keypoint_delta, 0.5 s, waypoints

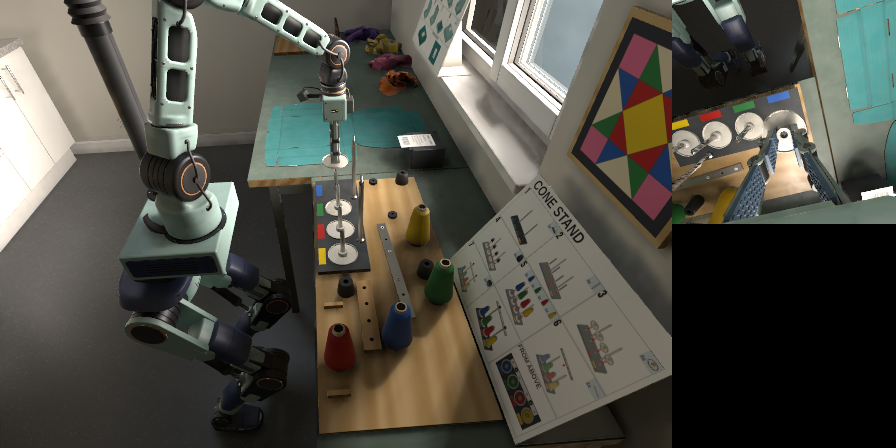R -21 575 929, -1 100 0, -6 0 100, 22. Base. Camera 727, -2 67 74, 100 3 0

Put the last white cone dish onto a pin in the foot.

R500546499500500511501500491 B500500500
